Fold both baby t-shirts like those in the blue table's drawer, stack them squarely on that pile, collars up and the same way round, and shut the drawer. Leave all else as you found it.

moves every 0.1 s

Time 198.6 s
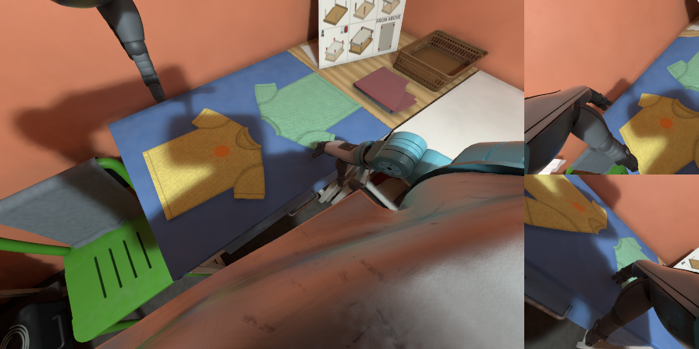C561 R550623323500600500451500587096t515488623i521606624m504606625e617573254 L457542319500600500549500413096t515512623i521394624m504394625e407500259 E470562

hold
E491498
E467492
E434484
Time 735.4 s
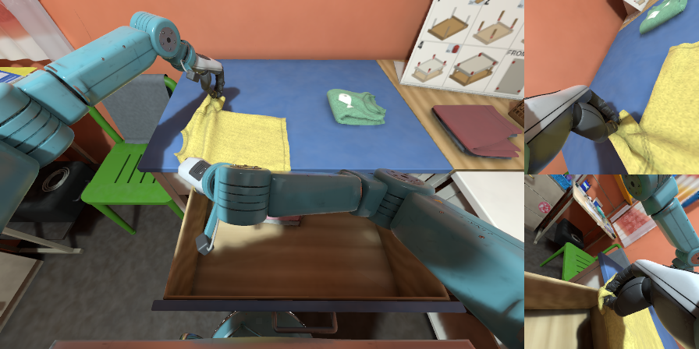C554 R467592309490595530424473559000t514545622i523556625m504555624e559575291 L464584387496599510441506419000t510455621i518444624m503443625e417542300 E500555

L499513512503500502500
L500513512504500502500
L500513512503500501500
L501512507
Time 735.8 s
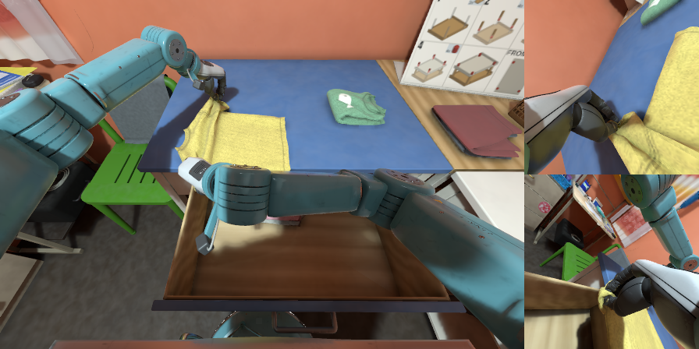C554 R467592309490595530424473559000t514545622i523556625m504555624e559575291 L464589392494599514441508420000t510455621i518444624m503443625e422544301 E500555

L503509502501500500500
L505508499
L505508499
L503505500
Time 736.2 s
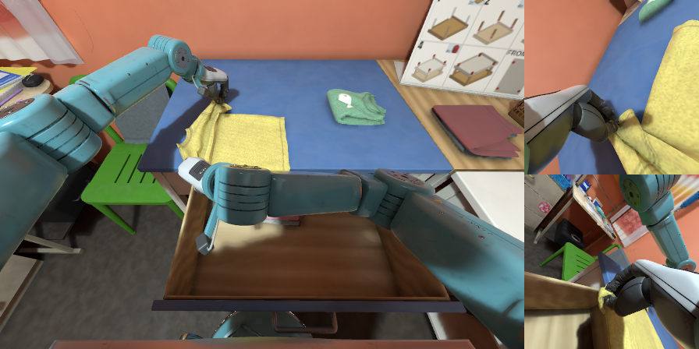C554 R467592309490595530424473559000t514545622i523556625m504555624e559575291 L466593392494599515441508420000t510455621i518444624m503443625e423546301 E500555

hold
L500500500
hold
hold
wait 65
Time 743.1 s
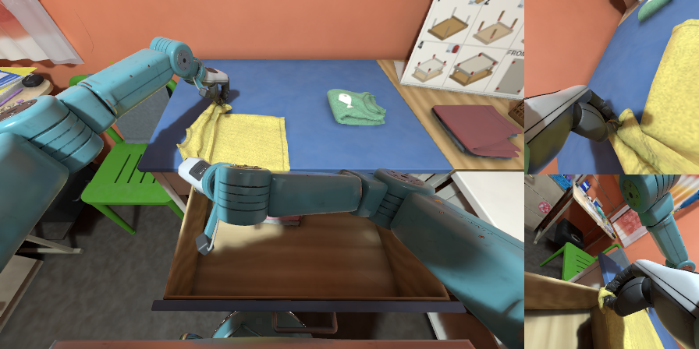C554 R467592309490595530424473559000t514545622i523556625m504555624e559575291 L466593392494599515441508420000t511454621i518444625m503443625e424546301 E500555

R501500500 L500492496500503500500
L500484491500505500500
R501500501 L500480489501506499500
R501500501 L500481489501507499500
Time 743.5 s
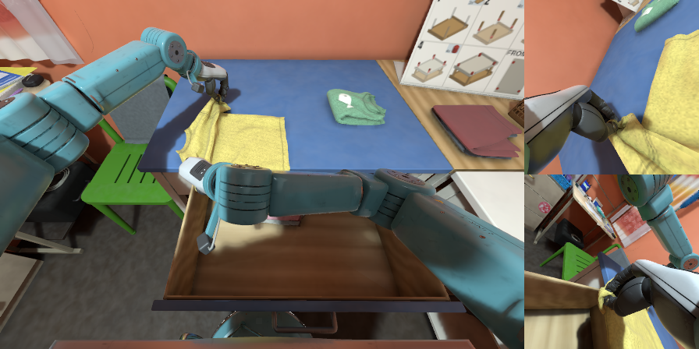C554 R467592309490595530424473559000t514545622i523556625m504555624e560575291 L466587389496599516436510424000t511454621i518443625m503443625e419545300 E500555

L500482487501509499500
R501499500 L500482483500511499500e483493495
R501499500 L499482482500512499500
R502500500 L499483481500512499500
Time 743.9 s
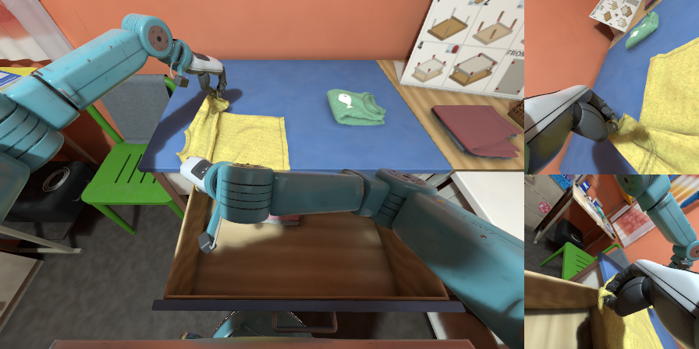C554 R467592310490595530424473559000t514545622i523556625m504555624e560575291 L466580382499598518425511435000t511454621i518443625m503443625e412543298 E500555

L499487479500512499500
R501500500 L499491476500512499500
R501500500 L499492474501513499500
L500494473501513499500
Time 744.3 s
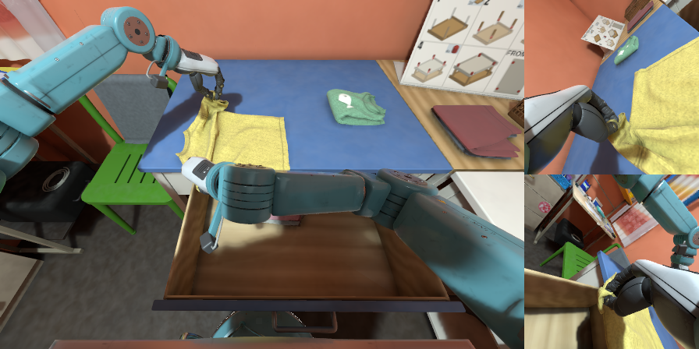C554 R468592310490595530424473559000t514545622i523556625m504555624e561575291 L466576372504598519415513450000t511454621i518443625m503443625e404543295 E500555

R501500500 L500498473501512500500
R501500500 L499501472501512500500
R502500500 L499504472502512500500e482503488
L499505473502512500500
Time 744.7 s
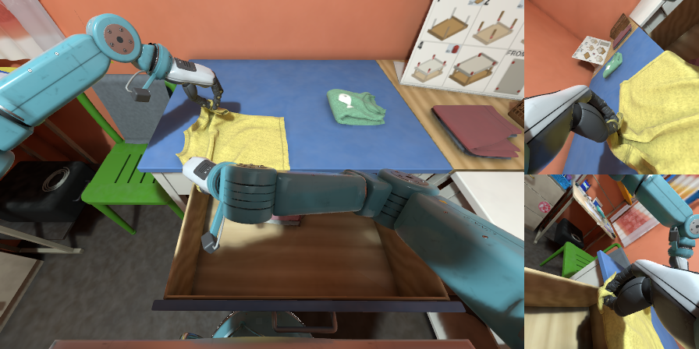C554 R469592310490595530424473559000t514545622i523556625m504555624e561575291 L465576361507598521407514465000t511454621i518443625m503443625e397545290 E500555

R501500500 L500508475502512500500
R501500500 L500512477502511499500
R502500500 L499515478502510499500
L499515479502509499500
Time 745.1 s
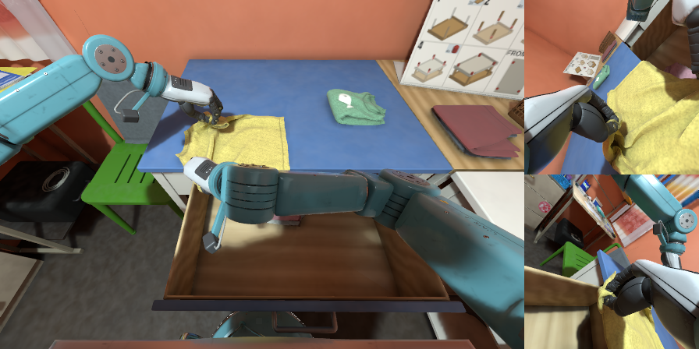C554 R469592310490595530424473559000t514545622i523556625m504555624e562575291 L465581351511597523403516480000t511454621i518443625m503443625e391548285 E500555

L499516483502508500500
R501500500 L500517488502507500500
L500517491502505500500
R501500500 L500516492501505499500
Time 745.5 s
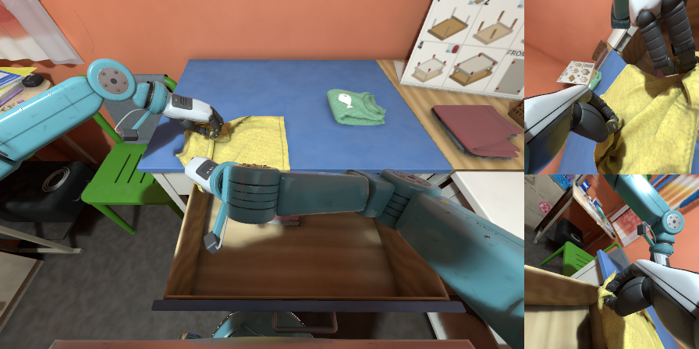C554 R469592310490595530424473559000t514545622i523556625m504555624e562575291 L465588346513596525402516490000t511454621i518443625m503443625e389552281 E500555

L500510494
L499504498500501500500
hold
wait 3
L501502498500500501500
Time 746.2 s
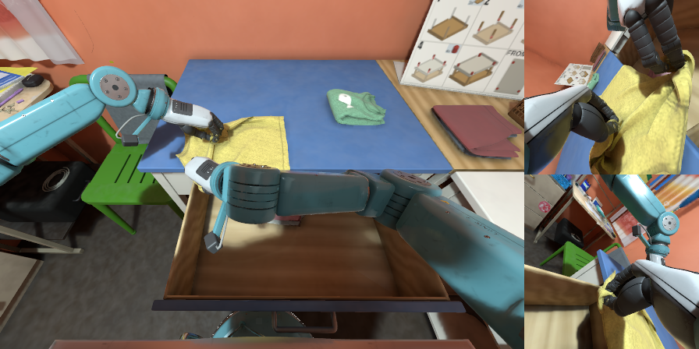C554 R470592310490595530424473559000t514545622i523556625m504555624e562575291 L465590345514596525402517492000t511454621i518443625m503443625e388554280 E500555

L502504496500500502500
L502506496500499502500
L502505496500499502500i501521490
L502503497t506486493i502513494m501506496
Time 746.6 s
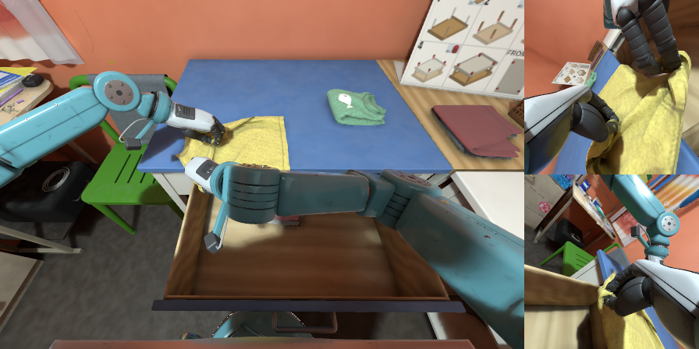C554 R470592310490595530424473559000t514545622i523556625m504555624e562575291 L466592344511596525401514491000t512454621i520443625m503443625e388554280 E500555

Lt504506501i500498499m501495499
L500500500t503521503i499486501m501487500
Lt503524504i499485501m501487500
Lt501519503i500488501m500491501
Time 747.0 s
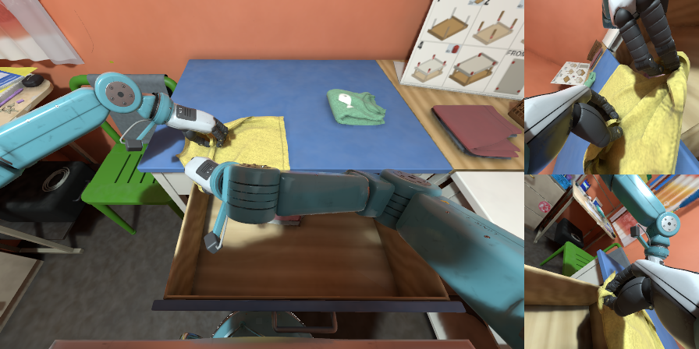C554 R469592310490595530424473559000t514545622i523556625m504555624e562575291 L466592343511596525401514491023t515470624i521433625m504432625e388554280 E500555

Lt500507500i500496500
Lt500501500
hold
hold
L500499500t500503500i500497500m500497500
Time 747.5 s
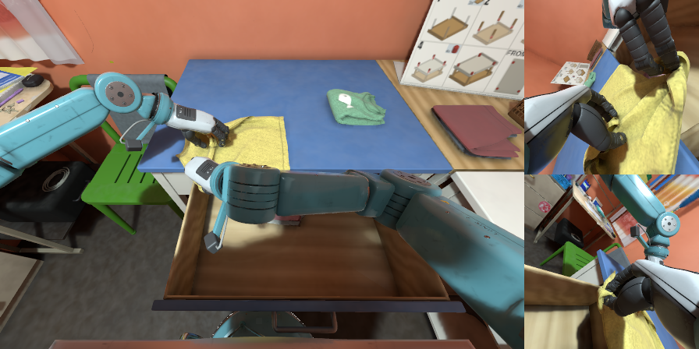C554 R469592310490595530424473559000t514545622i523556625m504555624e562575291 L466592343511596525401514491033t515477624i521429625m504429625e388554280 E500555

L500494498
L500488497m500498500
L500484496t500501500
R500499500 L499483497t500502500i500498500m500498500
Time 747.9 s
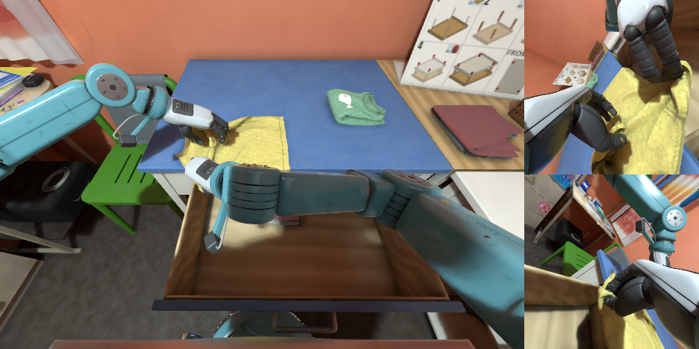C554 R469592310490595530424473559000t514545622i523556625m504555624e562575291 L466588342511596525401514491039t515480624i521426625m504426626e387552280 E500555

R500493503500499500500 L490480503497501500500e498487502
R500486505500497500500 L481476510494502500500
R499482507500496500500 L475473515493502499500
R499483508500496500500 L475474515492503499500
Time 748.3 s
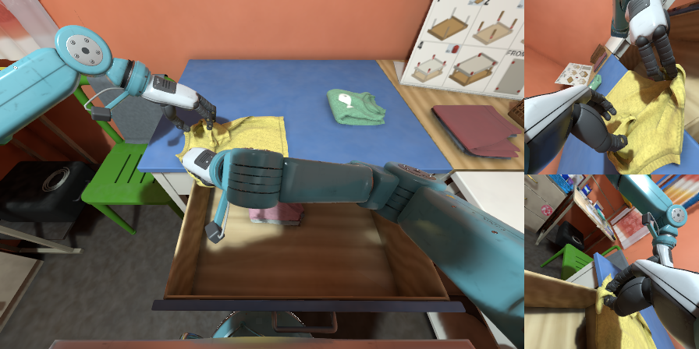C554 R469586312489595530422473556000t514545622i523556625m504555624e562572293 L458577346512598518401514492042t515482624i522424625m504424626e387547282 E500555

R499484511500497500500 L474482516493502499500
R500487513500497500500 L473491517493502499500
R500487515500497500500 L472496517494501500500
R500488516500496500500 L472496517494501500500
